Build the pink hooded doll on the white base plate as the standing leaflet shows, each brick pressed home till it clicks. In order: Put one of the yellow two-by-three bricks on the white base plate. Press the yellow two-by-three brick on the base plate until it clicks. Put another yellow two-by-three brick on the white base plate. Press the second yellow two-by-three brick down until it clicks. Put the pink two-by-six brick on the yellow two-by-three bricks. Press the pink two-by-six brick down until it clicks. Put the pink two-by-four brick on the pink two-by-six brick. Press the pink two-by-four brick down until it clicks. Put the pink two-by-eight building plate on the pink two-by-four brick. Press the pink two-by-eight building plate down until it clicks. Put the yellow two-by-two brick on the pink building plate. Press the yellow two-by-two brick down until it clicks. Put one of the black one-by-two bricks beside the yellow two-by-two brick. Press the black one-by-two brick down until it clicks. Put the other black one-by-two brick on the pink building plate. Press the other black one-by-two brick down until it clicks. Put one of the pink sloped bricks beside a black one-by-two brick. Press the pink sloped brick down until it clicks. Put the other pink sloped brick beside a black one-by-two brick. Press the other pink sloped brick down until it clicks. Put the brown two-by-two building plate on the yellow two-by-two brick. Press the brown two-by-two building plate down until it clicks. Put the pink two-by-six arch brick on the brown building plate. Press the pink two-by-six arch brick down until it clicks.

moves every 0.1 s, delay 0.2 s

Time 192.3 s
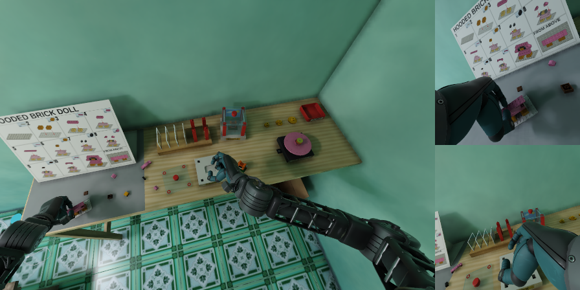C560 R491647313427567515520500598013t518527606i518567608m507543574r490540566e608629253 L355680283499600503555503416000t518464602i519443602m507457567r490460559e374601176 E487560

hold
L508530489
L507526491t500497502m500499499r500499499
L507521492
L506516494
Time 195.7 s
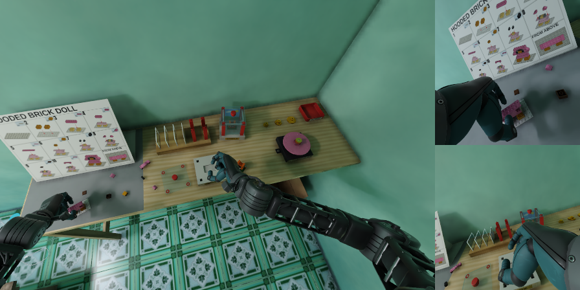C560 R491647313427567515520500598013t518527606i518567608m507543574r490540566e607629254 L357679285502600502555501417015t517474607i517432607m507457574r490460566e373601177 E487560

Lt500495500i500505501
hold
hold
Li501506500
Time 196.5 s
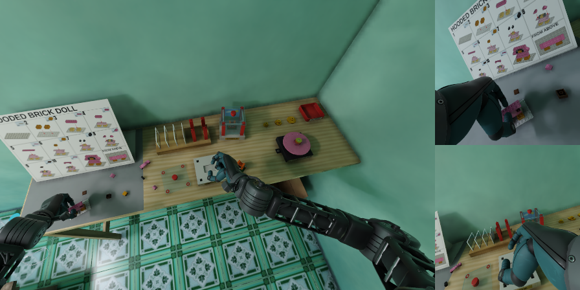C560 R491647313427567515520500598013t518527606i518567608m507543574r490540566e607629254 L357679285502600503555501417005t517469607i518442609m507457574r490460566e373601177 E487560

Lt501499499i501503498
Lt501496497i501505496m500500498r500500498
Lt501495497i501506496m500500497r500500497
Lm500500497
Lm500500497r500500497
Lm500500497r500500497
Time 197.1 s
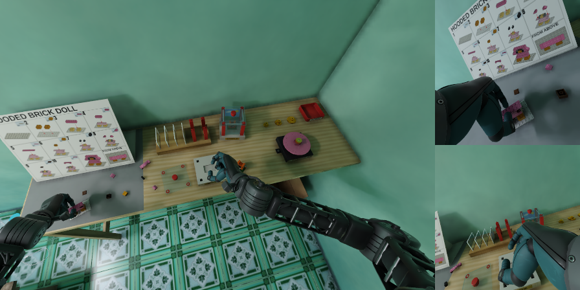C560 R491647313427567515520500598013t518527606i518567608m507543574r490540566e607629254 L357679285502600503555501417004t517468607i518442609m507457572r490460564e373601177 E487560

hold
Lm500500497r500500497
hold
Lm500500497r500499497
hold
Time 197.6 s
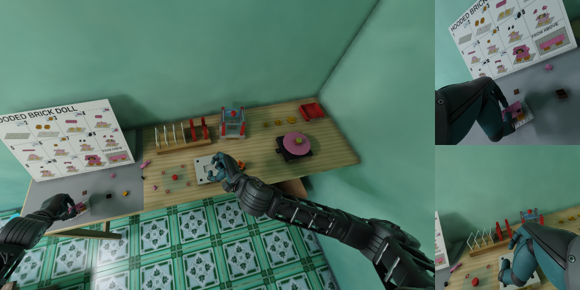C560 R491647313427567515520500598013t518527606i518567608m507543574r490540566e607629254 L357679285502600502555501417004t517468607i518442609m507457567r490460559e373601177 E487560

Lm500500497r500499498
L500499500
L500497500
L500495500t500496497m500499499r500499499
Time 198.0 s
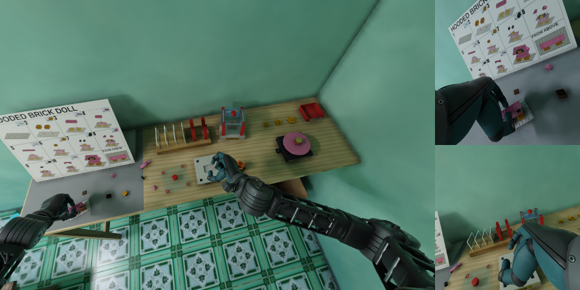C560 R491647313427567515520500598013t518527606i518567608m507543574r490540566e607629254 L357679285502600502555501417004t518468607i518442609m507457564r490458557e373601177 E487560

L500495500
L500495500e497493501
L500496500
L500497500
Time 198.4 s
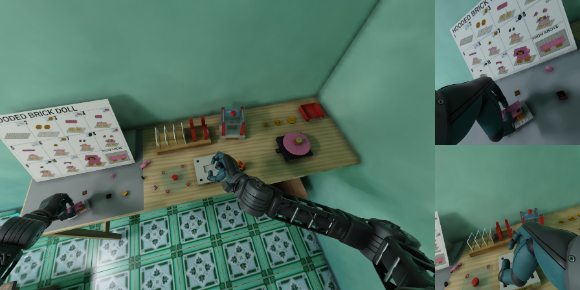C560 R491647313427567515520500598013t518527606i518567608m507543574r490540566e607629254 L358677285502600503555501417004t518468607i518442609m507456563r490457556e372599177 E487560

L500499500
hold
hold
L501498500500499501500
L502496499499499502500
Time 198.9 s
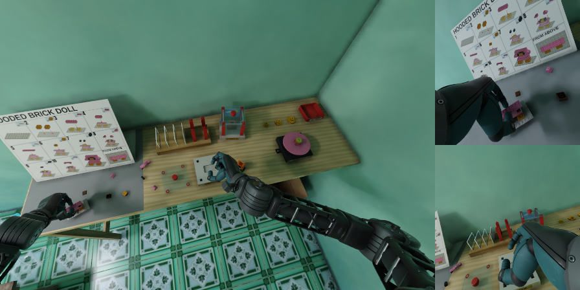C560 R491647313427567515520500598013t518527606i518567608m507543574r490540566e607629254 L357676285502600503555501417004t518468607i518442609m507456563r490457556e372599177 E487560

L502498499499499502500
L500500500500500502500
L499501501500500501500
L499502500
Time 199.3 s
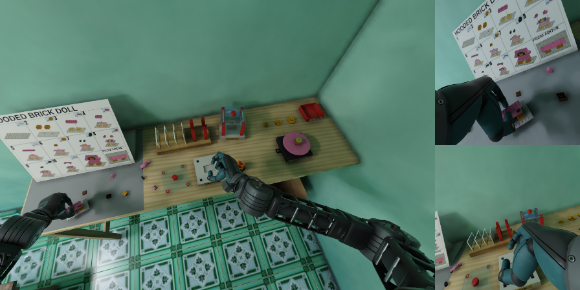C560 R491647313427567515520500598013t518527606i518567608m507543574r490540566e607629254 L358675285499600502556502417004t518468607i518442609m507456563r490457556e372599177 E487560

L499502500
L499502500
hold
L500501501
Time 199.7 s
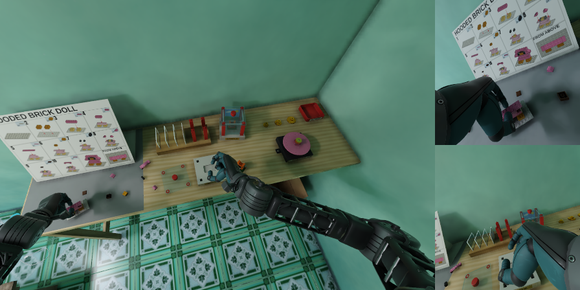C560 R491647313427567515520500598013t518527606i518567608m507543574r490540566e607629254 L357676285499600502556502417004t518468607i518442609m507456563r490457556e372600177 E487560

hold
L500501500
hold
hold
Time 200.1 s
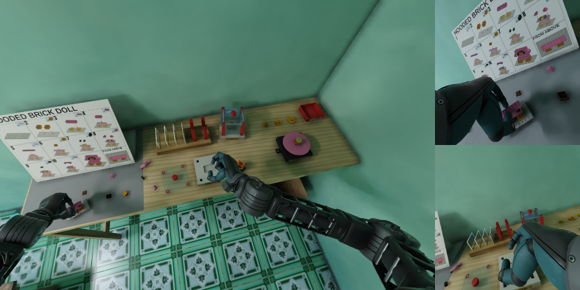C560 R491647313427567515520500598013t518527606i518567608m507543574r490540566e607629254 L357677285499600502556502417004t518468607i518442609m507456563r490457556e372600177 E487560

hold
L500499500
hold
L500499500499501500500
L500500500498502500500
L499501501
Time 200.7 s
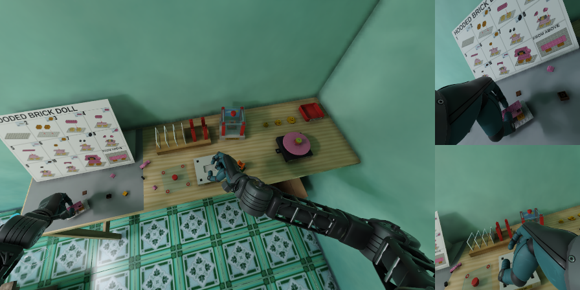C560 R491647313427567515520500598013t518527606i518567608m507543574r490540566e607629254 L357677285499600501556501417004t518468607i518442609m507456563r490457556e372600177 E487560

hold
L500502500
hold
L499501500
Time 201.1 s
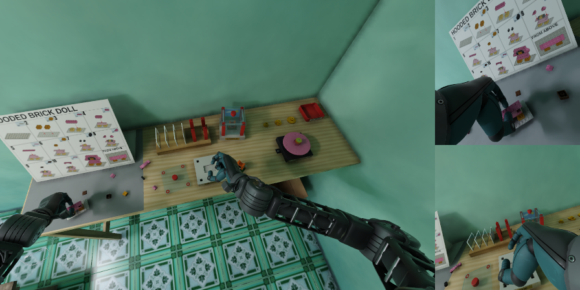C560 R491647313427567515520500598013t518527606i518567608m507543574r490540566e608629254 L357677285499600500555500416004t518468607i518442609m507456563r490457556e372600178 E487560

L499501500
Lt498496497m500499500r500499500
hold
hold
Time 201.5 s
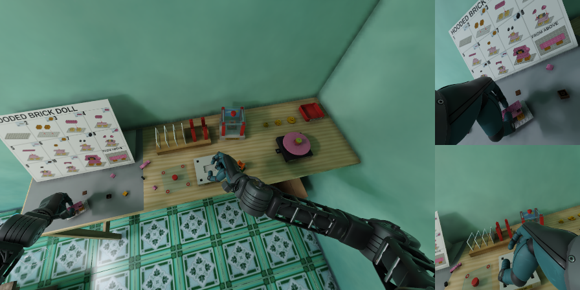C560 R491647313427567515520500598013t518527606i518567608m507543574r490540566e608629254 L357677285499600500555500416004t518468607i518442609m507455563r490457556e372600178 E487560

hold
hold
L500499500
hold
L500499500499498501500
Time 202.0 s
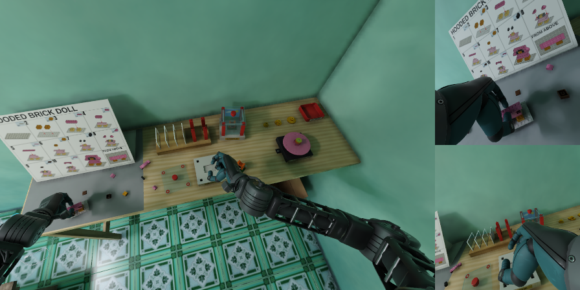C560 R491647313427567515520500598013t518527606i518567608m507543574r490540566e607629254 L357677285499600500555500416005t516468607i518442609m507455563r490457556e372600178 E487560

L500500500499496501500
L501501500499497501500
L500501500
L499501500
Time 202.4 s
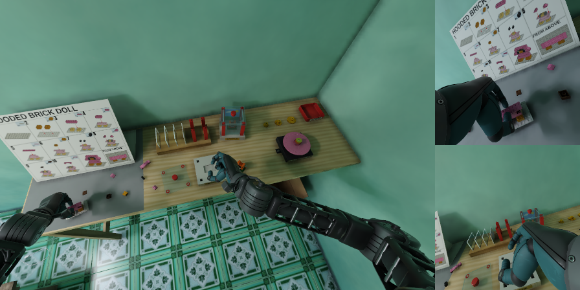C560 R491647313427567515520500598013t518527606i518567608m507543574r490540566e608629254 L357677285498600499558500418005t516468607i518442609m507455563r490457556e373601178 E487560

L499502500
hold
hold
hold
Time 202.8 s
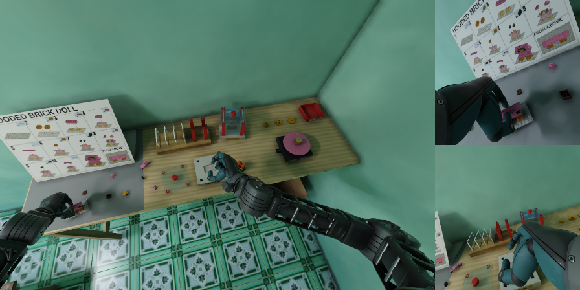C560 R491647313427567515520500598013t518527606i518567608m507543574r490540566e608629254 L357678285498600499558500419005t516468607i518442609m507455563r490457556e373602179 E487560

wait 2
L500500500499501500500
hold
L499501501499501501500
hold
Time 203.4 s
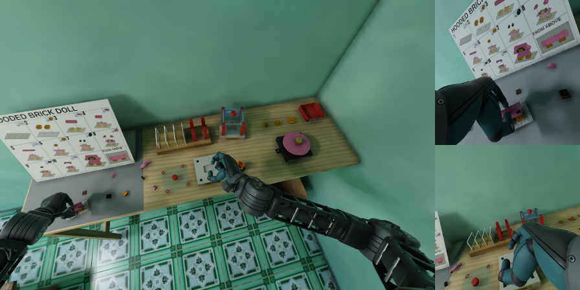C560 R491647313427567515520500598013t518527606i518567608m507543574r490540566e607629254 L357678285498600498557499418005t516468607i518442609m507455563r490457556e373602179 E487560

L500501500
L499501500
L499501500
L500501500
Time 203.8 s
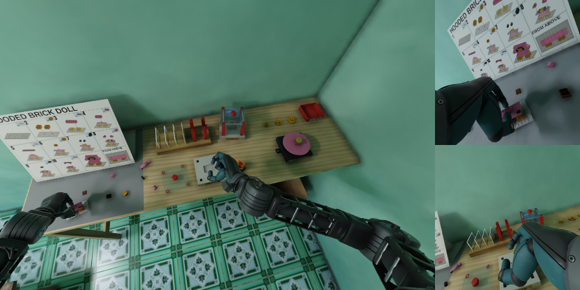C560 R491647313427567515520500598013t518527606i518567608m507543574r490540566e607629254 L356679285497600497557499418005t516468607i518442609m507455563r490457556e373602179 E487560

Lt501496497
hold
hold
hold
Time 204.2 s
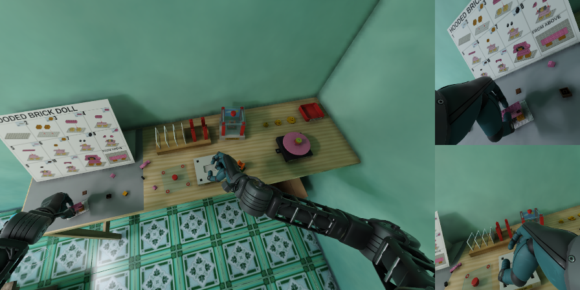C560 R491647313427567515520500598013t518527606i518567608m507543574r490540566e608629254 L356679285497600497557499418005t516468607i518442609m507455563r490457556e373603179 E487560

hold
L500499500
hold
L500499500499501501500
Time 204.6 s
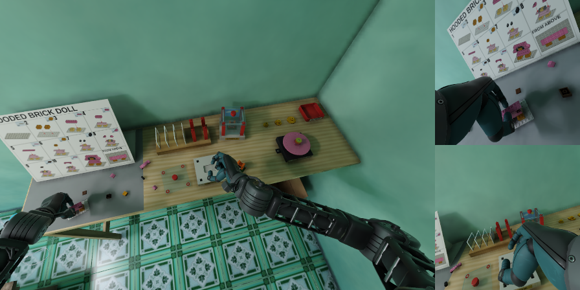C560 R491647313427567515520500598013t518527606i518567608m507543574r490540566e607629254 L356679285497600497557499418005t517468607i518442609m507455563r490457556e373602179 E487560

L500500501498502502500
L500501501498502502500
hold
L499501500
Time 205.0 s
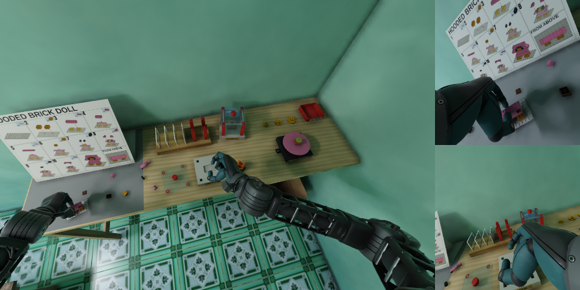C560 R491647313427567515520500598013t518527606i518567608m507543574r490540566e608629254 L356679285495600495555499417005t517468607i518442609m507455563r490457556e373603180 E487560

L499501500
L500501500
hold
L500501500
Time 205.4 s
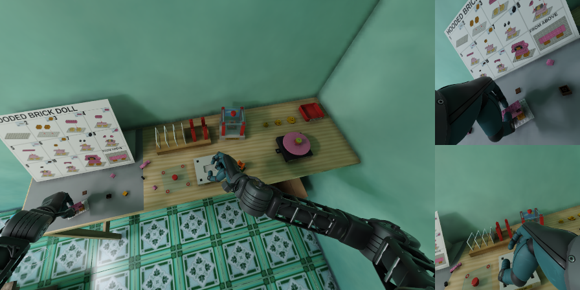C560 R491647313427567515520500598013t518527606i518567608m507543574r490540566e607629254 L356679285495600495555499417005t517468607i518442609m507455563r490457556e373603180 E487560

hold
hold
hold
hold
